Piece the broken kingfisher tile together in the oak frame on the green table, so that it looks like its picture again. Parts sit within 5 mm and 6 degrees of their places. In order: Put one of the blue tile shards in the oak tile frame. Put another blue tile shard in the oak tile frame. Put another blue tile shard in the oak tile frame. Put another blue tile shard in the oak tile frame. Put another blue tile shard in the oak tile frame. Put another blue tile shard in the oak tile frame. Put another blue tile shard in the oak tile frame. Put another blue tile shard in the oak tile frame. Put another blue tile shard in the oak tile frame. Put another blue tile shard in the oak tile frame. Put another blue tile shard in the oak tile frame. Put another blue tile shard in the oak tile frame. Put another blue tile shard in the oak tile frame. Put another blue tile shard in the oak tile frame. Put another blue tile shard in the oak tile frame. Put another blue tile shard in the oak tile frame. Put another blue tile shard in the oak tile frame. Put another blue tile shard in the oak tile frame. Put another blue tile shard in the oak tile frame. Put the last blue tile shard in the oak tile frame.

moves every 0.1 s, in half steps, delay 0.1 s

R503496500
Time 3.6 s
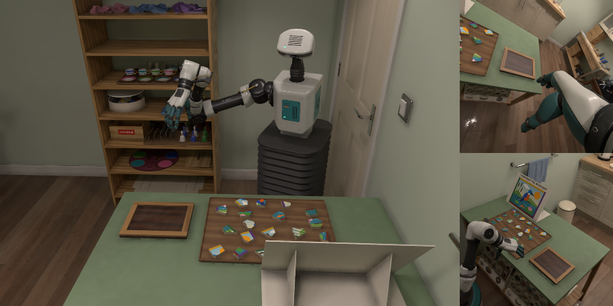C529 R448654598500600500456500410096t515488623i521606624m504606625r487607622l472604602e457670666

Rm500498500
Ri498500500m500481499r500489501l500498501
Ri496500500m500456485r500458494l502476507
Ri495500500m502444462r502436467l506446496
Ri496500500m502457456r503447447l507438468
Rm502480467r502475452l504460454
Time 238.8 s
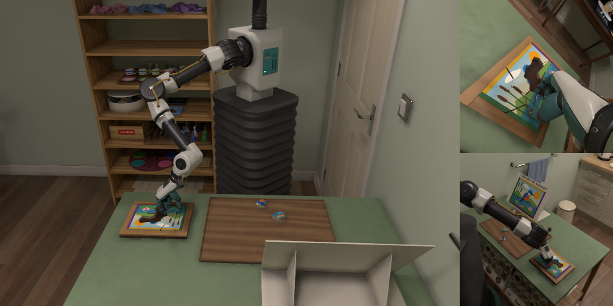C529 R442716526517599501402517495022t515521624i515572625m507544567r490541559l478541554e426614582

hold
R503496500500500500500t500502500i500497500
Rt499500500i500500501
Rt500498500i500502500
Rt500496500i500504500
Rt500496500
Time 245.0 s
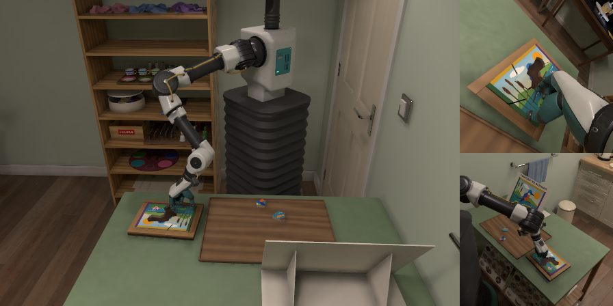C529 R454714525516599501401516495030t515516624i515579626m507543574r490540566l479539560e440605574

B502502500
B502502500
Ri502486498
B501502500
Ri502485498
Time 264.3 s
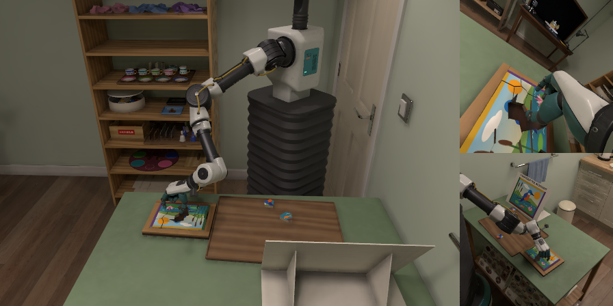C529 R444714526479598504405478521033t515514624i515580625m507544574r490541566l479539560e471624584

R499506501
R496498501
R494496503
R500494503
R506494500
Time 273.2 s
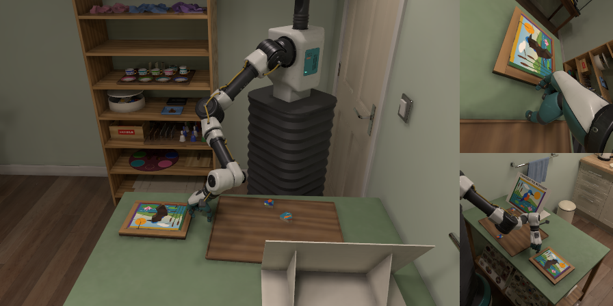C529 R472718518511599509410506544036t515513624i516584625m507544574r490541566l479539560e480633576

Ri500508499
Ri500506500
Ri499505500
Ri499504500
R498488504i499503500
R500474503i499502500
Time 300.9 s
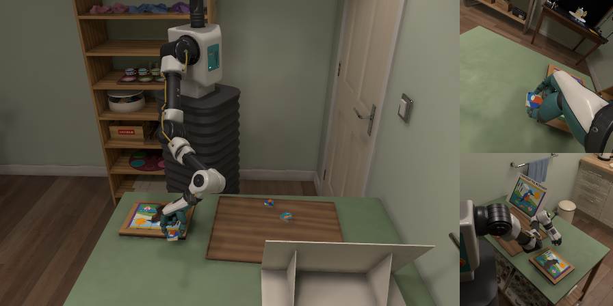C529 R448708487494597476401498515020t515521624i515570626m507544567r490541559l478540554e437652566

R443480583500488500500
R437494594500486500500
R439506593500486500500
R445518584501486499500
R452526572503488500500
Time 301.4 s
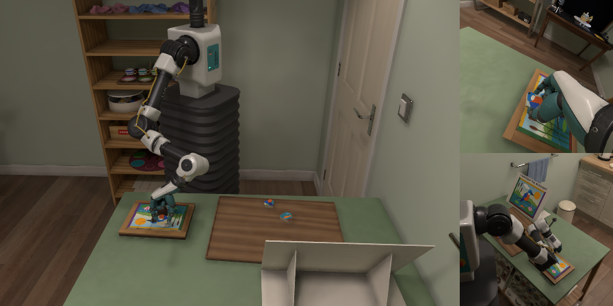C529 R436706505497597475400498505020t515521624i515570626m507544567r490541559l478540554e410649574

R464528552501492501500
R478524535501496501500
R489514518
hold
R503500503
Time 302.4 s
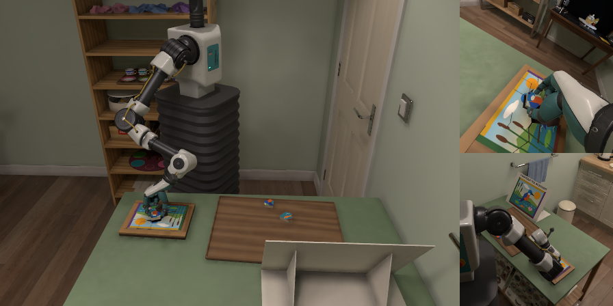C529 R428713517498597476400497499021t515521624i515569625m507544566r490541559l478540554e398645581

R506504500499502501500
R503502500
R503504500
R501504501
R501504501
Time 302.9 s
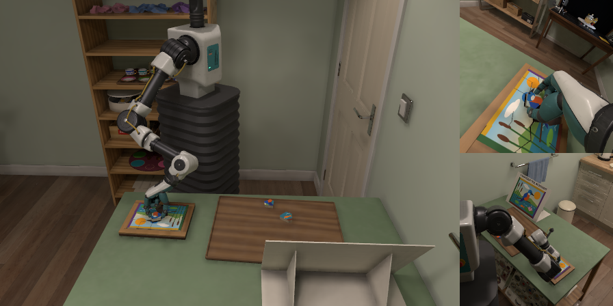C529 R429714517497597475400497500021t515521624i515569625m507544566r490541559l478540554e400648583

hold
R501498499
R503498497
R503498494
hold
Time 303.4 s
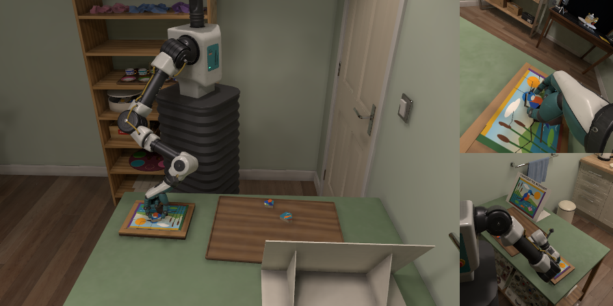C529 R429715517497597475400497500021t515521624i515569625m507544566r490541559l478540554e400648583

hold
R503498500
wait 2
Rt500503500i500497500
Rt500499500i500499500
Rt500498500i500502500
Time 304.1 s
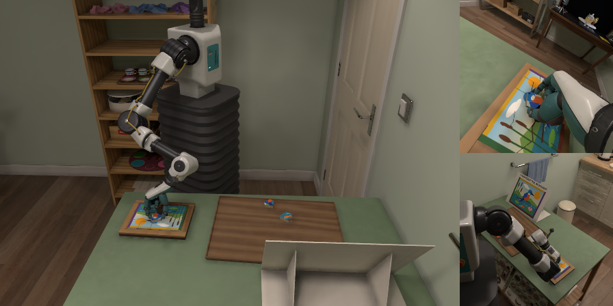C529 R429715516497597475400497500021t515521624i515570625m507544566r490541559l478540554e401648583

Rt500495500i500504500
Rt500495500i500504500
hold
Rt500496500
hold
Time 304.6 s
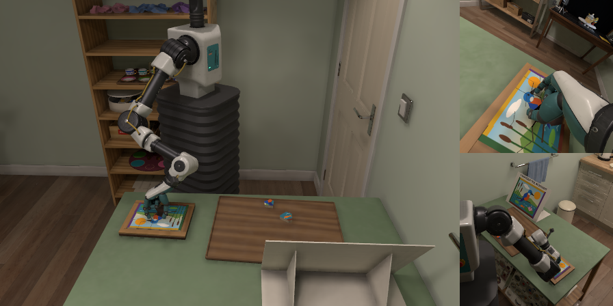C529 R429715516497597475400497500028t515517624i515575626m507544566r490541559l478540554e401648583

Rt500497500
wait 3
R503492500
R503486500
R501480501t499501501i500502500m500500502r500500501l500500501
R504478502500498500500t500497500i500507500m500500505r500500502l500500502
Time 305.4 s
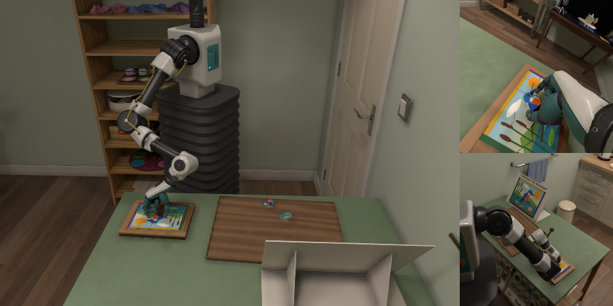C529 R429713516497597475400497500030t515514624i515575626m507544566r490541559l478540554e400647582

R518478502501490501500m499500506
R537478501503482500500m499500505r500500502
R561482504503472500500m500500503r500500502l500500502
R578482504503464500500m500500502
R586486507504460502500i500501500r500500502
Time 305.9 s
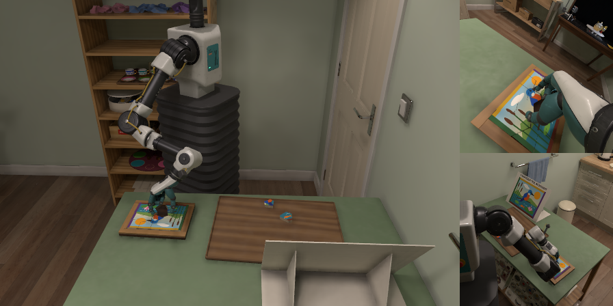C529 R439709517501597477402497482036t515512624i515581626m506543573r490541562l478540557e404651584

R589486505504458502500m500500501r500500502l500500502
R586490505504458502500r500500502
R588490503504458502500l501500501
R588492503504456502500r500499501l501500501
R586492505503458503500r500499501
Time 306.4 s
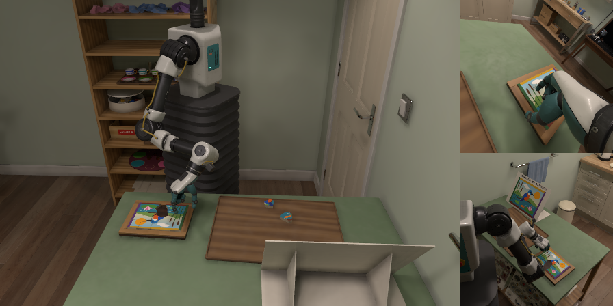C529 R461706517507598483415498448036t515511624i515582626m506543574r490541565l478540559e418661592

R586494505503458503500l500499501
R589494505503458503500
R589496505503458503500r500500501
R586496505503458503500
R586496505503458503500
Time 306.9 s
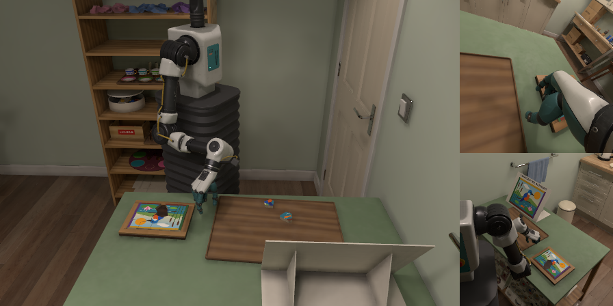C529 R482706518509599489439497421037t515511624i515582626m506543574r490540566l478539560e433666597

R588498506503458503500
R588500506503458503500
R588500506501456504500
R588498506501456504500
R588500506501458504500
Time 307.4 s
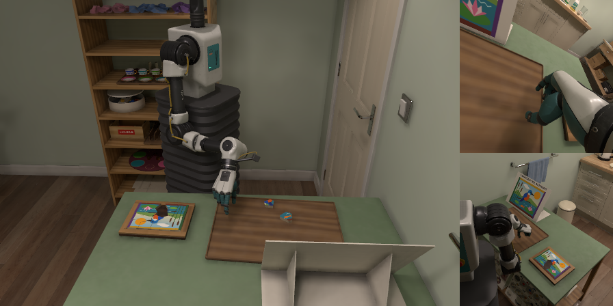C529 R504706519508600495472498404037t515511624i515582626m506543574r490540566l478539560e448667600

R588502506501458504500
R588504506500458503500
R586504505500458503500
R588504506500458503500
R588504506498458504500
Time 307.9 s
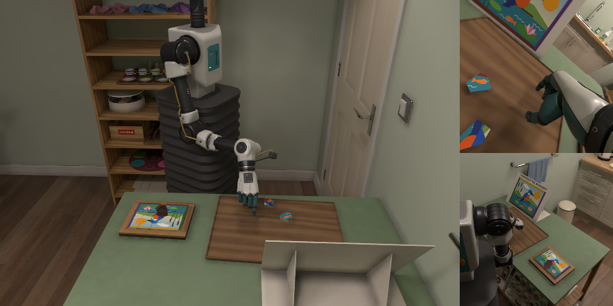C529 R525708520506600498508498400037t515511624i515582626m506543574r490540566l478539560e462665600

R586506507498458504500
R586508507498458504500
R586510507498460504500
R576510506498464504500
R565510505499468501500
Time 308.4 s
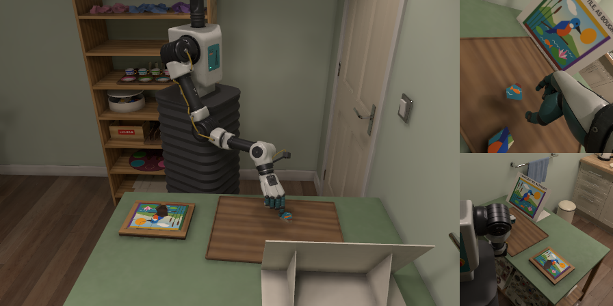C529 R546711520501600499541498409037t515511624i515582626m506543574r490540566l478539560e476660597

R548510505499476501500
R532508505500484500500
R515502505500492500500
hold
R499496501
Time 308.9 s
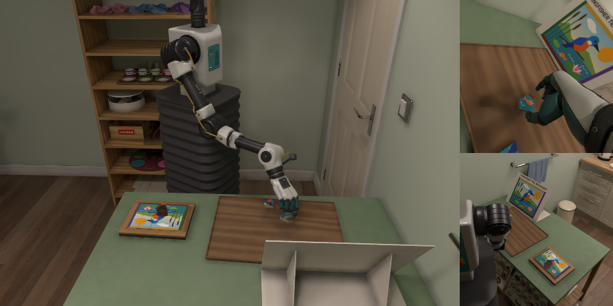C529 R554713521501600499553499415037t515511624i515582626m506543574r490540566l478539560e481657595

hold
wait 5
R497510500
R497524500
R497528500
R499520501
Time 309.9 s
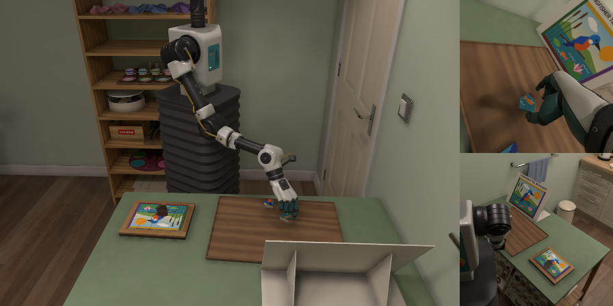C529 R554715520501600499553499415037t515511624i515582626m506543574r490540566l478539560e481657594

R500512503
R500508503
hold
hold
hold
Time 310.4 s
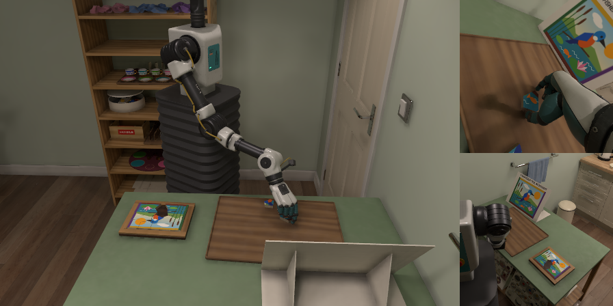C529 R554719520501600499553499415037t515511624i515582626m506543574r490540566l478539560e481657594

Rt500505500i500495500
hold
Rt500505500i500495500
Rt500504500i500494500
Rt500504500i500494500
Ri500497500
Ri501496499r500500499
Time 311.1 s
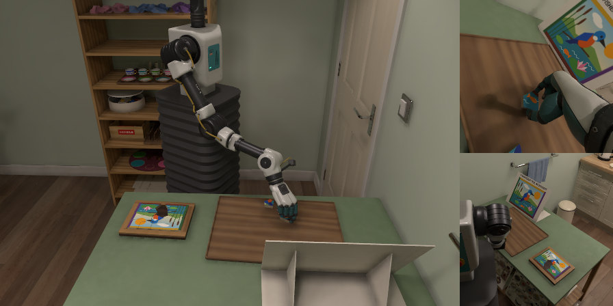C529 R554719520501600499553498415028t515517624i515575626m506543574r490540566l478539560e481657594

Rt500505500i501494499m500500497r500500497l501500497
hold
Rt500507499i500493499m500500497r500500497
Rm500500497r500500497l500500498
Rt501506499m500500497r500500497l500500498
Rm500500497l500501498
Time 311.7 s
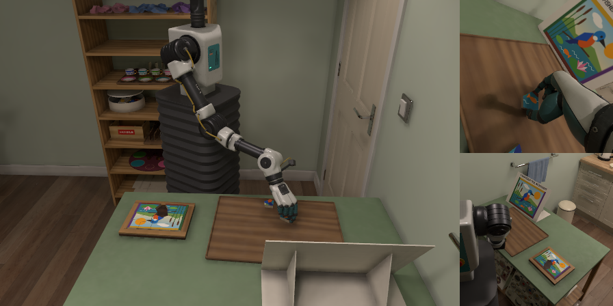C529 R553719520501600499553499415027t515517624i514575625m506544570r490540562l479539556e481657594

R500494503
R500484503m500501498r500501498l500501499
R500470503
R500458503
R497454503499498501500
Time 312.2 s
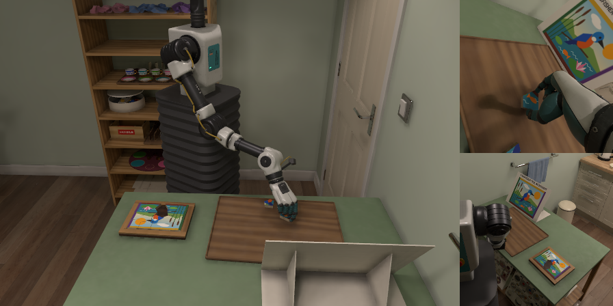C529 R554716520501600499553498415028t515517624i514574625m506544567r490541559l478540554e480657594

R487460504499492501500
R472472505500482500500
R453482505500472500500
R439486508500464500500
R433486507500458500500
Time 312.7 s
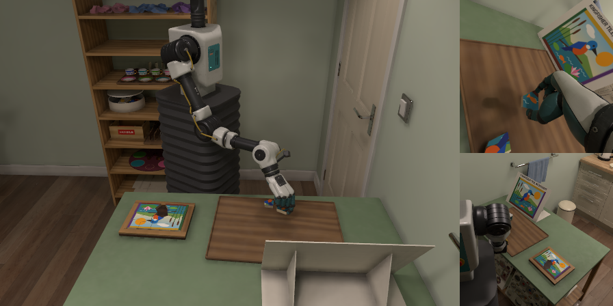C529 R547709521501600498564498423028t515517624i514574625m506545566r490541559l478540554e470662595

R433486507500456500500
R435488509500458500500
R435490509500458500500
R435490509503458500500t499506499i501494499l500500499
R433490507503458500500
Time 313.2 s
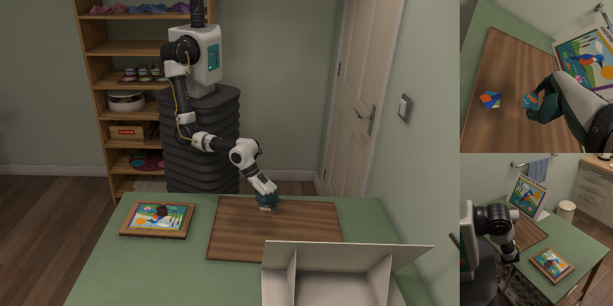C529 R532707523501600498585498448028t515517624i514574625m506545566r490541559l478540554e453664590

R433492507501458501500
R433494507500458500500
R435494509501458499500
R433494507501458499500
R435494506501458501500
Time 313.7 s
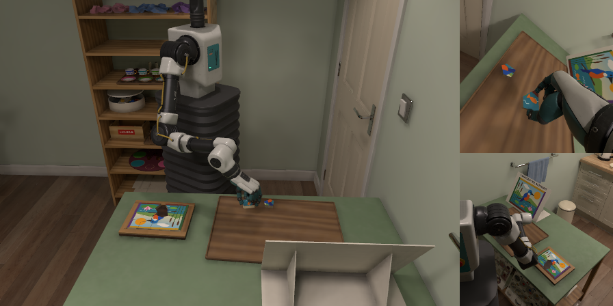C529 R516706525502600499598498482028t514517624i515574625m506545566r490541559l478540553e431659580

R433496507501458501500
R435496506501458501500
R435496506501458499500
R435496506501458499500
R432498506501458501500
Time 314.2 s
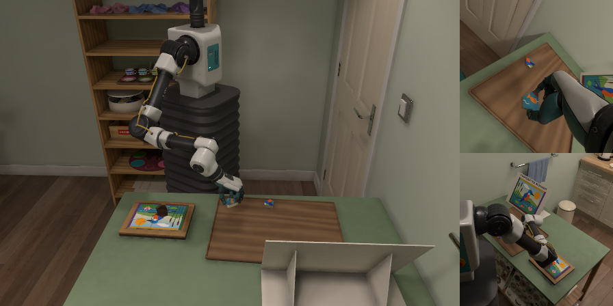C529 R498705527502600500598498522028t514517624i515574625m506545566r490541559l478540553e411643567

R435500506501460501500
R435500506501460501500
R433500507500458500500
R435498506500458500500t502506500
R435500506501458501500
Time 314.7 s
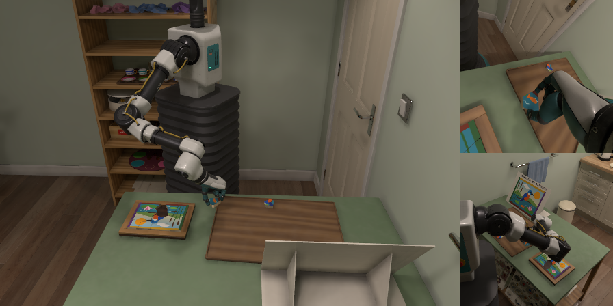C529 R483706529502600500586498552028t514517624i515574625m506545566r490541559l478540553e404633561

R435502506501458501500
R435502509501458501500
R435502509500458500500t500507499
R435502509499458501500
R436502508500458503500
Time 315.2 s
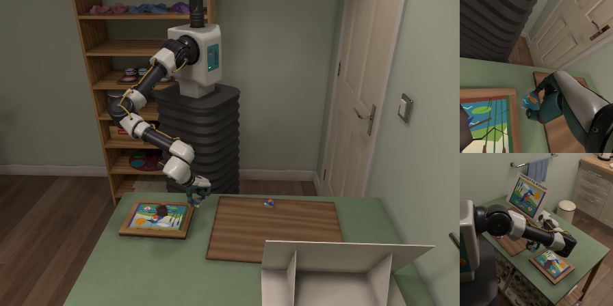C529 R465707531502600501559498581028t516517625i515574625m506545566r490541559l478540553e400624557

R435504509501458501500
R435504509501458501500
R433504507499456501500
R436504508499458501500
R435506509501458501500
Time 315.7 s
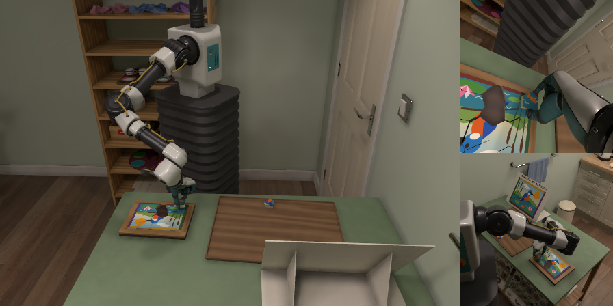C529 R450709532501600501530499596027t515517624i515574625m506545566r490541559l478540553e399621557

R436508508501458501500
R443508506500462503500
R452508507499468501500
R464508506500476500500
R474506505500484500500
